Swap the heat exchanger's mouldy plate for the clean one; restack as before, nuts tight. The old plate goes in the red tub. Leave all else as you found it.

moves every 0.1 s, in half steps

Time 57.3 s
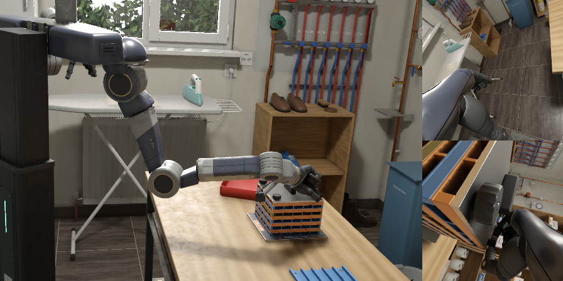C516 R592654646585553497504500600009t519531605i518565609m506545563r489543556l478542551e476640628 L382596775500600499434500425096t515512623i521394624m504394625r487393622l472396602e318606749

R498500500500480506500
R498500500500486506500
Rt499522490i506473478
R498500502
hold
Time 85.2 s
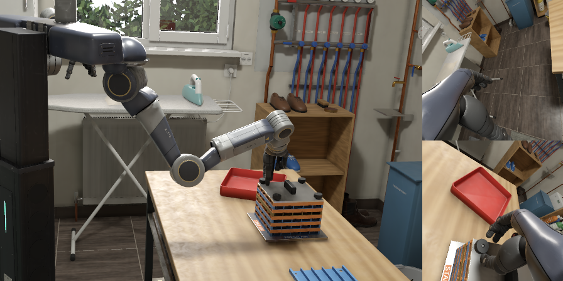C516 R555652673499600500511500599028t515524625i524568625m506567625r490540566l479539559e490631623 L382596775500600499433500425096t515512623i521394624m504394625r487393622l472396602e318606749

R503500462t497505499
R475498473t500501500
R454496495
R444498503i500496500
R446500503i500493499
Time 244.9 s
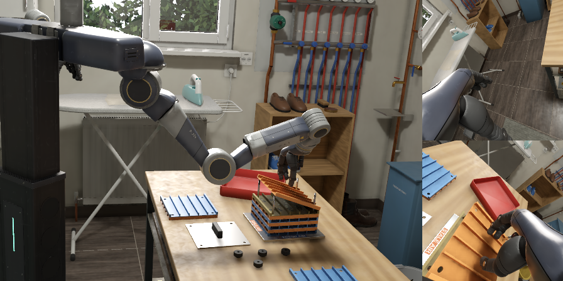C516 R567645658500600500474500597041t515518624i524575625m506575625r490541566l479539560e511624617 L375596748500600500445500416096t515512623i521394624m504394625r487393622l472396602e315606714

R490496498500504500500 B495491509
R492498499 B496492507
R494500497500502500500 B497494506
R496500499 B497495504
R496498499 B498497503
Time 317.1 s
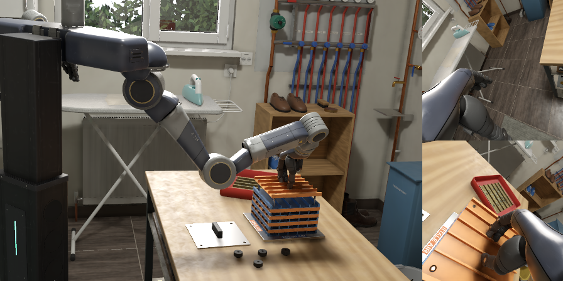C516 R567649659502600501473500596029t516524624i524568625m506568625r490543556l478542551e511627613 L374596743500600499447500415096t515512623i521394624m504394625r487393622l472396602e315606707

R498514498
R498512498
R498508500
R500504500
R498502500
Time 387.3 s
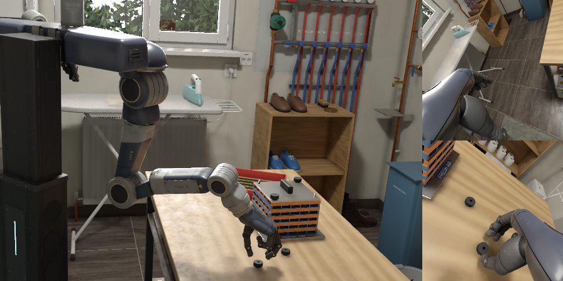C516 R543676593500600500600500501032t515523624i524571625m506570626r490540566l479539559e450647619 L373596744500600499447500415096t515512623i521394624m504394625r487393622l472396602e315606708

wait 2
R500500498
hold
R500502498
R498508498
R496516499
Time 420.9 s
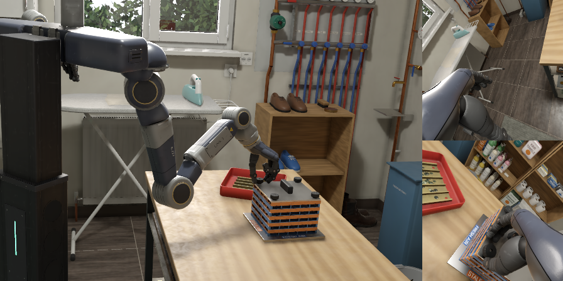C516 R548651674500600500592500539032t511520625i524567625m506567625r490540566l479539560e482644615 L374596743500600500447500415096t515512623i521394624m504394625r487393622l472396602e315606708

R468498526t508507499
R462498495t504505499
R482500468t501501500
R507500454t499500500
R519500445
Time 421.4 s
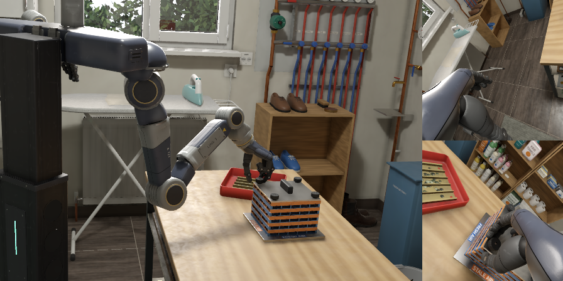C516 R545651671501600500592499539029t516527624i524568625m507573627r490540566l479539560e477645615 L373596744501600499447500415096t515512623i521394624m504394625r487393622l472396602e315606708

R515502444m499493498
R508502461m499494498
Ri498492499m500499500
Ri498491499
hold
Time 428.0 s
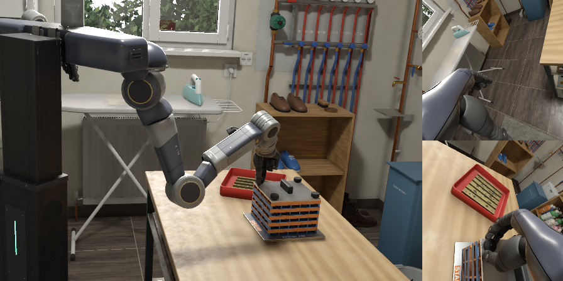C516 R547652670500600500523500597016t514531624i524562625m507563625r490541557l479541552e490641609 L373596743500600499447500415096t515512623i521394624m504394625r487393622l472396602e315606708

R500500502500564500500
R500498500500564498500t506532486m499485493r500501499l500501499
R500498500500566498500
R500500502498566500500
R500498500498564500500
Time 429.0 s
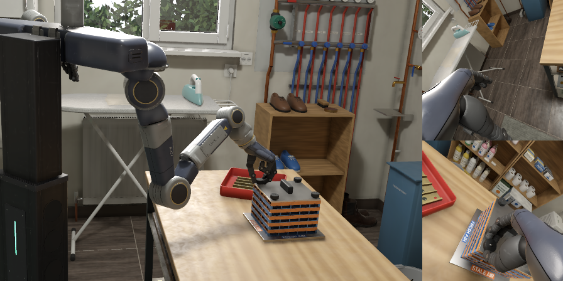C516 R547652671500600501599500516016t514531624i524562624m507563625r490543556l478542551e479645615 L373596744500600499447500415096t515512623i521394624m504394625r487393622l472396602e315606708

R500498500498546500500
R500498500500546500500
R502498500500548502500
R502498500500548502500
R500498500498546500500
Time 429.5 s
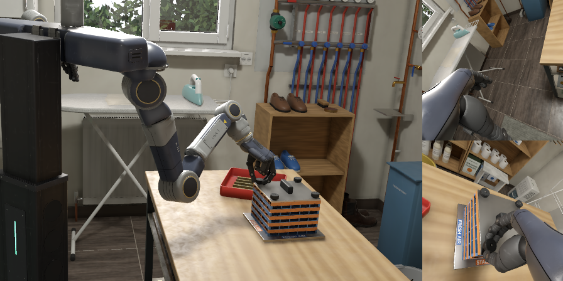C516 R547652671500600501596500473016t514531624i524562624m507563625r490543556l478542551e486642620 L373596744501600499447500415096t515512623i521394624m504394625r487393622l472396602e315606707

R500498500498544500500t509532486i497486495m498484492
R500498498500532500500
R500498498500516502500t507525491i498489497m499487495
R500498498500506502500t502509498i500496499m501496499
Rt499499500i501500500m501501501
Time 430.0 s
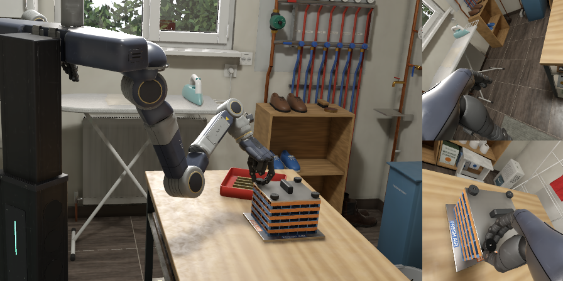C516 R547652671500600500589500454018t515530624i524563625m507563625r490543556l478542551e489641625 L373596744500600499447500415096t515512623i521394624m504394625r487393622l472396602e315606707

Rt499498500i500502500m501502500
R500500500t499497500i500503500m500504500
Rt500497499i500504499m500504499
Ri500503500
Rt500498500i500501500r500499502l500499501
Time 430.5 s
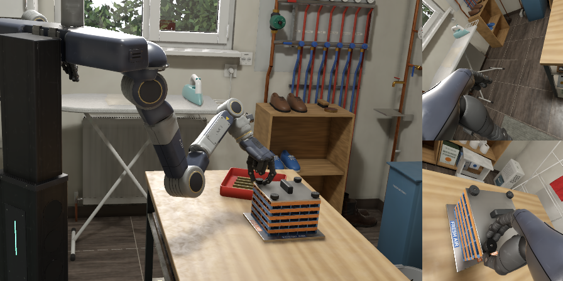C516 R547652671500600500589500454027t514526624i525567625m507568625r490543556l478542551e489640625 L373596744500600499447500415096t515512623i521394624m504394625r487393622l472396602e315606707

R501500496500494500500r500500504l500498504
R501500496500460500500t501499501i499500501r500499503l501497504
R500500498500422500500t501500500i499501500r500498506l501498505
R498500498500406500500i499501500r500498505
R498500498500402500500m499500501r500499505e464514456
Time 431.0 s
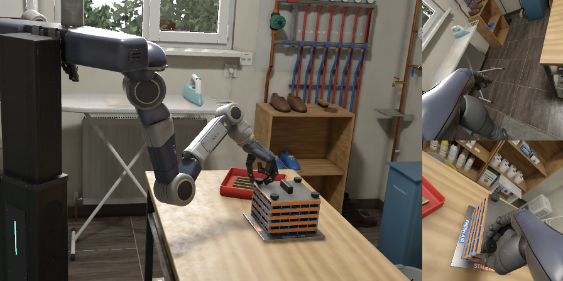C516 R547652671499600499600501510028t515525624i524568625m507568625r490540563l478539557e483644618 L373596743501600499447500415096t515512623i521394624m504394625r487393622l472396602e315606707

R498498498502402500500r500500502l501500502
R500500498502402500500r500500502
R500500498502402498500l500500502
R500500498502402500500
R500500498500402500500
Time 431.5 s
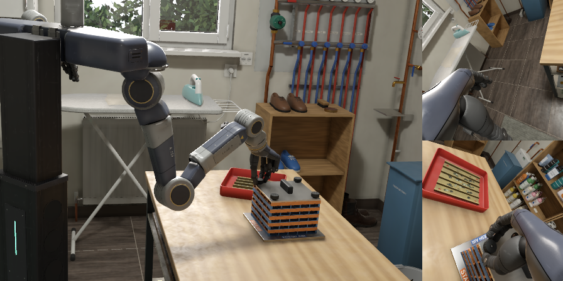C516 R547652671500600499553501585028t515525624i523568625m506568626r490540566l478539559e483644611 L373596744501600499447500415096t515512623i521394624m504394625r487393622l472396602e315606707

R501500496500402500500
R499500496502402500500e573466484
R498500498502402502500
R498500498500402502500
R500498498500402500500
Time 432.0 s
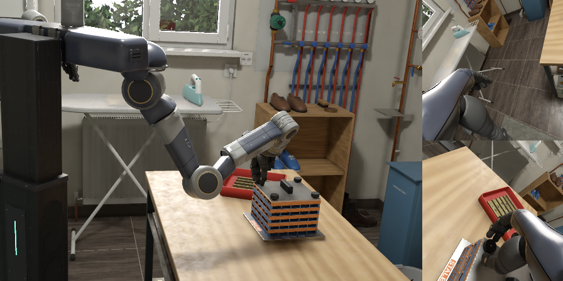C516 R547652671500600500464500593028t515525624i523568625m506568626r490540566l478539559e502634609 L374596743501600499447500415096t515512623i521394624m504394625r487393622l472396602e315606707

R500498500500402500500e577440513
R498498500500410500500e575432504
R498498498500444500500l501500501
R501498496
hold
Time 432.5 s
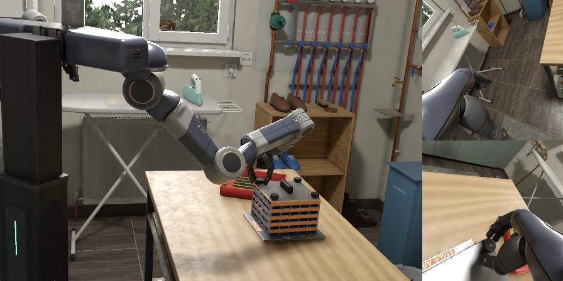C516 R547652671500600500422500563028t515525624i523568625m506568626r490540566l479539560e516622610 L374596744500600499447500415096t515512623i521394624m504394625r487393622l472396602e315606707

hold
Rt500503500i500497500m500495499
Rt500504500i500496500
Rm500495499
Rt500501500i500496500m500496500
Rt500498500i500501500m500496500
Rt500505499i500498499m500499499
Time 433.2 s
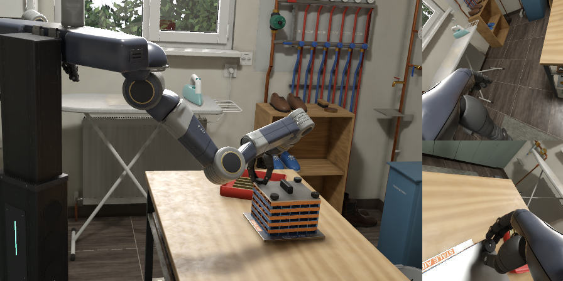C516 R547652671500600500422500563022t515526624i524565625m506562625r490540566l479539560e516622611 L373596744500600499447500415096t515512623i521394624m504394625r487393622l472396602e315606707

Rt502519495i499492498m500494497r500500498l500500498
Rt502525492i498489496m500491495r500500497l501500497
R498498498502502500500t502519494i499491497m500492496
R498498498500518500500t503521493i498489496m499491496r500500497l501501497
R496498497500538500500r500500497e479520482
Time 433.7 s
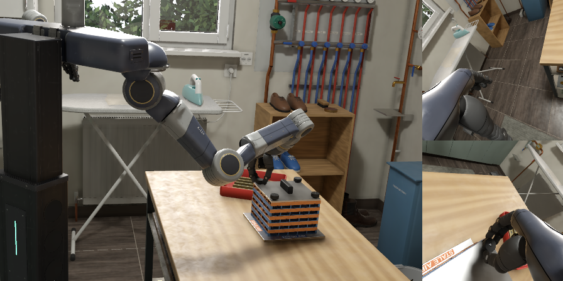C516 R548652671500600500429500570017t514530624i524563625m506562624r490540562l479539556e515623610 L374596744500600499447500415096t515512623i521394624m504394625r487393622l472396602e315606707

R496498497500554500500l500500498
R498498500500562500500t506524491i498487496m500489495r500500497l500500498
R498498500500564500500t507528489i498486496m500487495l500500498
R500498500500564500500t508530487i498486495m500486494r500501497l500501498
R500500500500564500500t508527490i498488496m500488495l500501498
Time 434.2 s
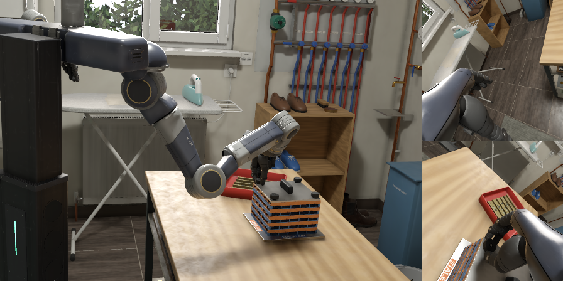C516 R547652671499600499478500598016t512530624i524562625m506562624r490540558l478540553e503632605 L374596743500600499447500415096t515512623i521394624m504394625r487393622l472396602e315606707

R500500500500566498500t507522492i498490496m500490495r500501498l500501498
R498498500500566498500t508525491i498489496m500488495r500501498
R500498500500566500500t508529488i497487495m499487494l500501499
R500500500500564500500t509530487m499486493r500501499e456522504
R498498500500564498500i497486495r500502499
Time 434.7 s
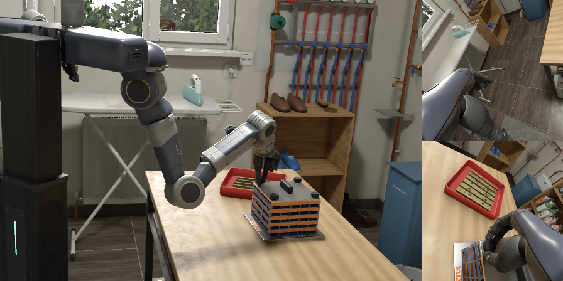C516 R547652671500600500538500592016t513530624i524562625m506562624r490542556l478542551e490640606 L373596743500600499447500415096t515512623i521394624m504394625r487393622l472396602e315606708

R500498500500566498500
R500500500500566500500m499486494
R500498500500564500500
R500498500500562500500
R500498500500558500500
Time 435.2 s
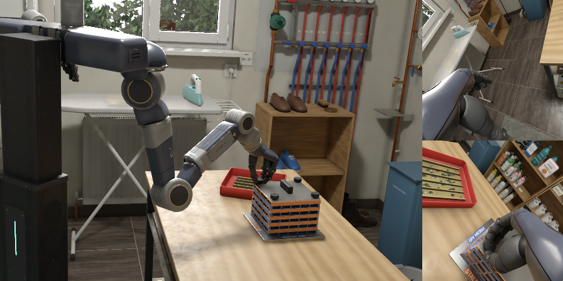C516 R547652671500600501584500555016t513530623i524562625m505561624r490543556l478542551e481644609 L373596744500600499447500415096t515512623i521394624m504394625r487393622l472396602e315606708

R500498500498550500500t510530487
R500498500498546500500
R500498500498546500500
R500498500500548500500
R500498500500548500500e526492513
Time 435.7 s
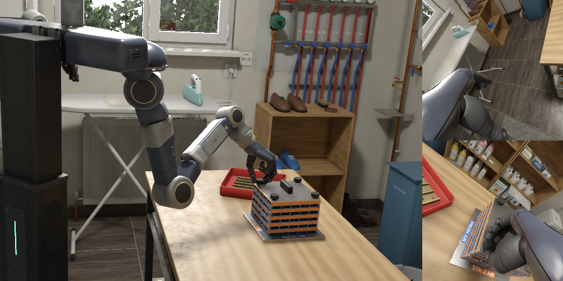C516 R547652671500600501599500513016t513530623i524562625m505561624r490543556l478542551e482644613 L373596744500600499447500415096t515512623i521394624m504394625r487393622l472396602e315606708

R500498500498546500500
R500498500498546500500
R500498500500546502500
R500498498500546502500
R500498498498538500500
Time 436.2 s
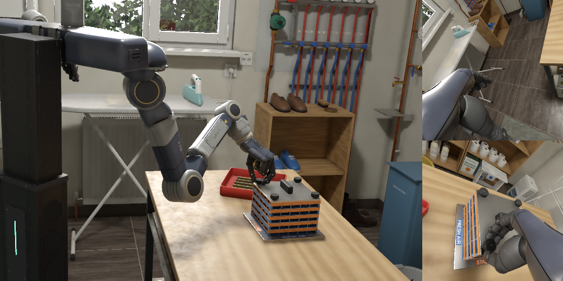C516 R547652671500600501596500471016t513530623i524562625m505562625r490543556l478542551e488642618 L373596744500600499447500415096t515512623i521394624m504394625r487393622l472396602e315606708

R500498500498526500500t508523492i498488496m500490496
R500498500500514502500t503508498i499496499m500497499
Rt500499500i500501500m500501500
Rt500498500i500502500m500502500
Rt501497500i500504500m500503500
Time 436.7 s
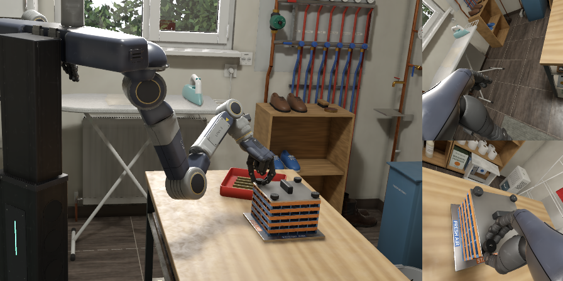C516 R547652671500600500593500463021t512528624i524564625m505564625r490543556l478542551e490640621 L373596744500600499447500415096t515512623i521394624m504394625r487393622l472396602e315606707

Rt501497500i500504500m500503500
hold
Rt501498500r500499502l500499501
R499500496500492500500m501501500r500498506l501498505
R501500496500456500500m501501500r500498504l500499504
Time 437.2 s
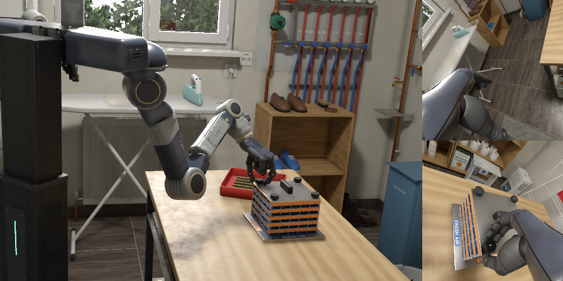C516 R547652671500600500595500469027t514525624i524567625m505567625r490541559l478540554e490641621 L373596744500600499447500415096t515512623i521394624m504394625r487393622l472396602e315606707

R500500498500418500500t501500501i500501500m501501500r500497504l500499503e462518454
R498500498500398500500r500498504l500500502
R498498498500394500500
R500498498502394498500
R500500498502396498500r500500502l500500502
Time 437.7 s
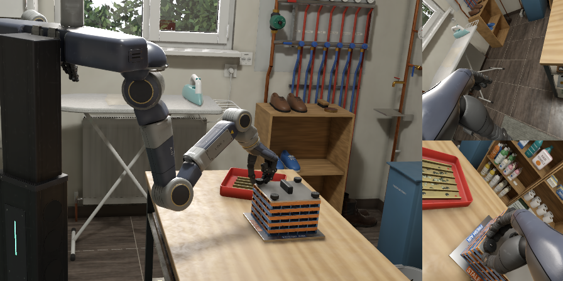C516 R547652671500600500581500559028t515525625i524568625m506568625r490539564l478540557e482644610 L373596743501600499447500415096t515512623i521394624m504394625r487393622l472396602e315606707

R500500498502396500500r500501501e532486472
R500498498502402500500r500501501
R501498496502438500500r500501501l501499502
R501498496502478500500
hold
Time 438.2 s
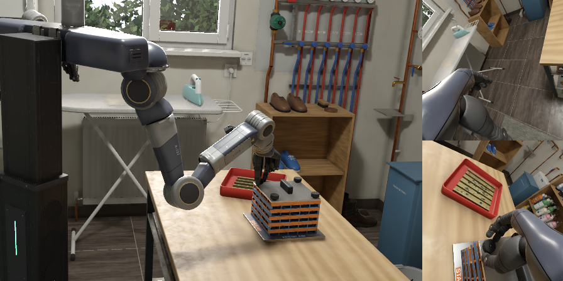C516 R547652671500600500536500593028t515525625i524568625m506568625r490540566l479539560e489641606 L374596743500600499447500415096t515512623i521394624m504394625r487393622l472396602e315606707

R498500498500500500500
hold
Rt500505500i500497500m500496500
Rt500506500i500496500m500495500
Rt500506500
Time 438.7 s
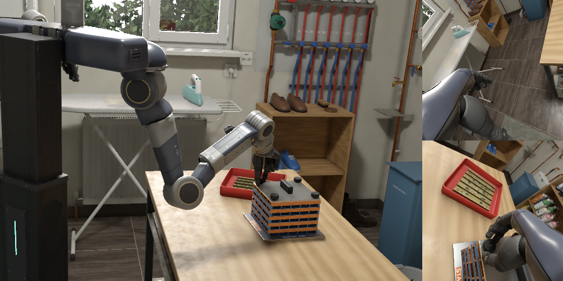C516 R547652671500600500536500593022t515528625i524565625m506564625r490540566l479539560e489641606 L374596744500600499447500415096t515512623i521394624m504394625r487393622l472396602e315606707

R498498500t500500499i499496500m500495500
Ri500496500m500499500
Ri500496500
Rt501503500i500501500m500499499
Rt502516496i499496498m500493497r500500499l500501499
Rt503525492i498491496m500488495r500500497l500500497
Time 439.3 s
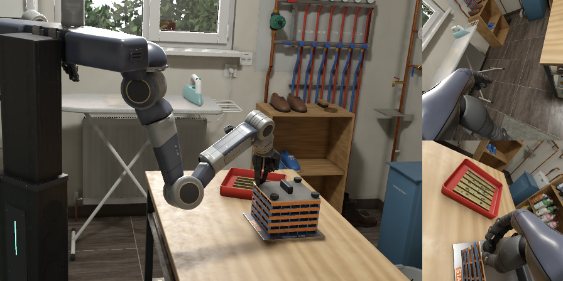C516 R547652671500600500536500593020t515528624i524563625m506562625r490540566l479539559e489641606 L374596744500600499447500415096t515512623i521394624m504394625r487393622l472396602e315606707

Rt503525491i498489496l501500497
R498498500500504500500m499488495r500500497l501500497
R498498500500520500500t502524492i498489497r500500497l501501497
R498498500500536500500t503525491
R500498498500544500500t504528489i498488496m500486494r499500497l500500498
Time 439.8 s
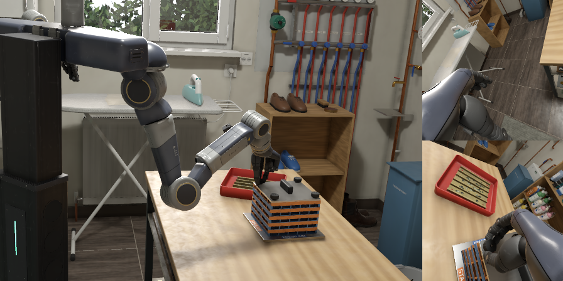C516 R547652671500600500549500587017t512530624i524561625m505562625r491540561l479540555e486642607 L374596744500600499447500415096t515512623i521394624m504394625r487393622l472396602e315606707

R500498498500546500500t507531487i498487495m500484493r499500497l500500498
R500498498500548500500t509532487i498487495m500483492l500500498
R500498498500548500500t511532487m499482491r500501497l500501498
R501498496500546500500t513532487
R500498498500546500500
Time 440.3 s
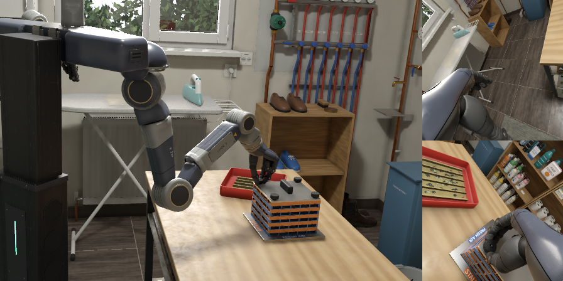C516 R547652671500600500581500559015t507531623i525560624m507562625r490541557l479541552e481644610 L374596744500600499447500415096t515512623i521394624m504394625r487393622l472396602e315606707

R498498498500548500500t516531487r500501499l500501499
R498498498500546500500e509498506
R500498498498532500500t518531486m498482491r500502499
R501498496498518500500t515524492i497491497m498485494r500501500
Rt506508498i499497499m499495498
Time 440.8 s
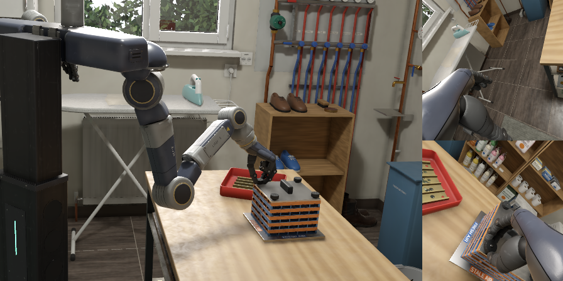C516 R547652671500600500595500531014t506531623i525559624m507563625r490542556l478542551e482644611 L373596744500600499447500415096t515512623i521394624m504394625r487393622l472396602e315606707

Rt500499500i500501500m501501500r500499500
Rt500498500i500503500m501502500r500499500
Rt501497500i500504500m501503500
Rt501496500i500504500m500504500
Rt505496501i499505501r500499504l500500503
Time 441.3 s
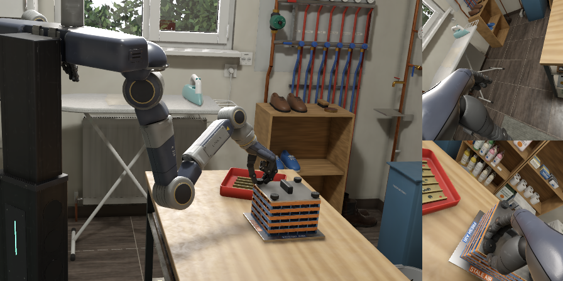C516 R547652671500600500596500529022t506528623i525564625m507567626r490541556l478542551e482644611 L373596744500600499447500415096t515512623i521394624m504394625r487393622l472396602e315606707

Rt507497501r500499503l500499503
R498500500500494500500t507499501m499500499r500499507l501498506
R498500500500466500500i499501500
R498500498500436500500t503500501l500500503
R501500496502424500500r500500502l500500502
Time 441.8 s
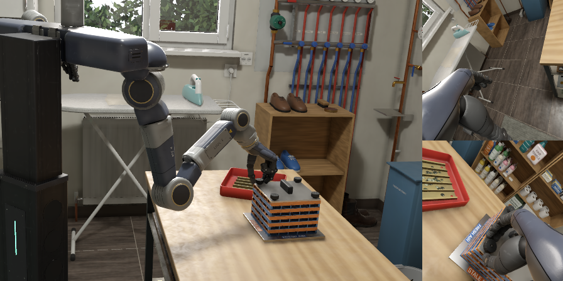C516 R547652671500600499586500552028t514525624i524568625m506568625r490540564l479540557e481644610 L373596744501600499447500415096t515512623i521394624m504394625r487393622l472396602e315606707

R501500496502420500500t501500500r500500502l500500502
R500500498500420500500
R500500498500426500500
R500498498502452500500
hold
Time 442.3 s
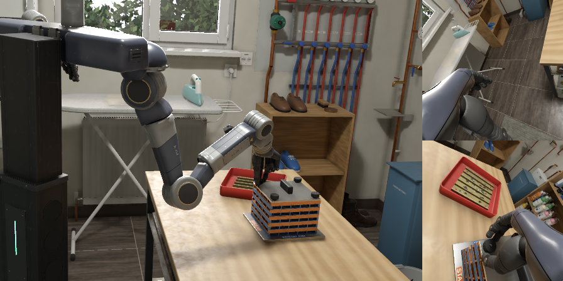C516 R547652671500600500537500593028t515525624i524568625m506568625r490540566l479540559e489641606 L374596744500600499447500415096t515512623i521394624m504394625r487393622l472396602e315606707

hold
hold
hold
R500488498t500498500i500503500m500502500e512494492
R503472496500498500500
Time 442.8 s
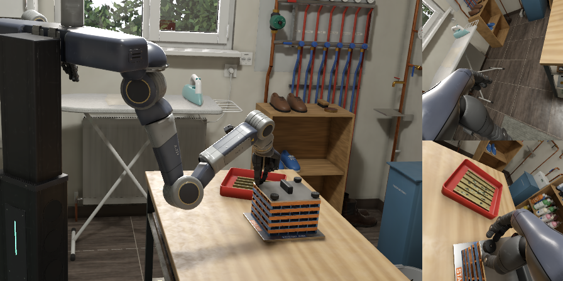C516 R547651671500600500536500593028t515525624i524568625m506569625r490540566l479540559e490641605 L373596744500600499447500415096t515512623i521394624m504394625r487393622l472396602e315606707

R519460485500490500500i500502500
R542458474500478500500
R574472453500462500500
R599486440500450500500
R604494439500448500500
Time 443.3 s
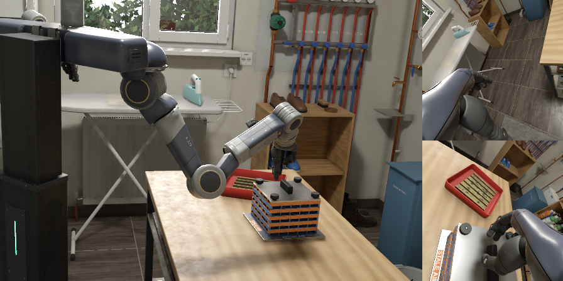C516 R562643662500600500510501599032t515523624i524570625m506570625r490540566l479540559e507629602 L373596744501600499447500415096t515512623i521394624m504394625r487393622l472396602e315606707

R595498443500452500500
R584500447500456500500
R570504455500462498500
R560508463500468498500
R542512474500478500500
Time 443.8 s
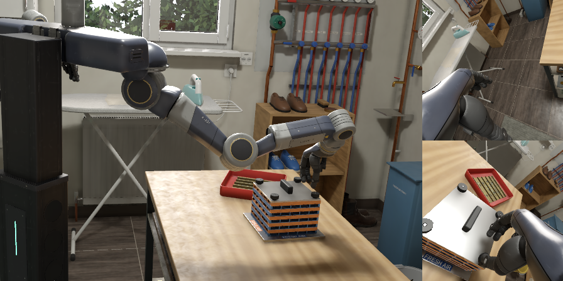C516 R583643651500600500474500597032t515523624i524570625m506570625r490540566l479540559e525607604 L374596743500600499447500415096t515512623i521394624m504394625r487393622l472396602e315606707

R522512484500488500500
R506510491
hold
hold
hold
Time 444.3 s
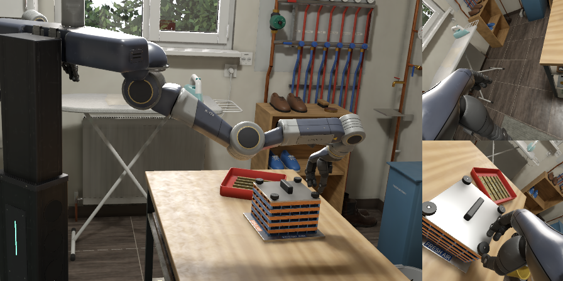C516 R588646648500600500466500594032t515523624i524570625m506570625r490540566l479540559e528602606 L374596743500600499447500415096t515512623i521394624m504394625r487393622l472396602e315606707

R498506500t500501500i500499500m500499500
R498514498t501505500i500498500
R498520498t500501500i500499500
R498522498
R498518500t500498500
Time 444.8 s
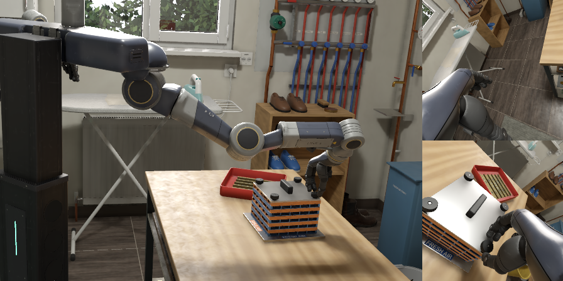C516 R588650648499600500466500594029t515525624i524569625m506569625r490540566l479540559e527603607 L374596743500600499447500415096t515512623i521394624m504394625r487393622l472396602e315606707

R498512500t500504500i500496500m500497500
Ri500495500m500496500
Ri500495500
Rt500501500i500495500m500496500
Rt500499500i500499500m500496501
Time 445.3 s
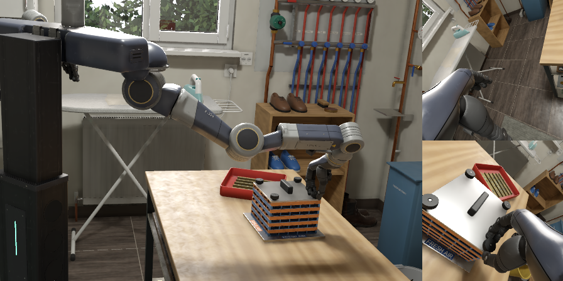C516 R588652648500600500466500594022t515528624i524565626m506565625r490540566l479540559e527604607 L374596743500600499447500415096t515512623i521394624m504394625r487393622l472396602e315606707

Rm500496501
Rm500498500
Rt501513497i499492498m500495497r500500499l500500499
R498500498t502525492i498486496m499490495r500500497l500500497
Rt502525492
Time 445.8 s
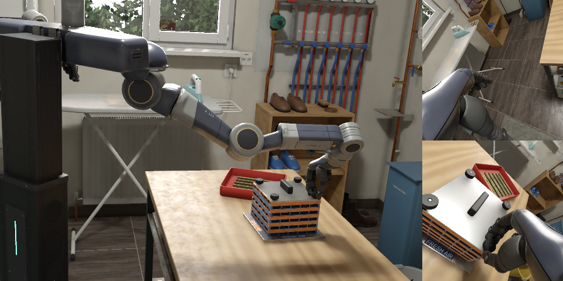C516 R588652648499600500466500594018t514530624i524563625m506562625r490540564l479540557e527604607 L374596743500600499447500415096t515512623i521394624m504394625r487393622l472396602e315606707

R498498498500504498500i498487496m499490496r500500497
R498498500500520498500r500500497l501501498
R498498500500538500500l501501498
R498498500500552500500t504523492r500500497l501501498e464552466
R498498500500560500500
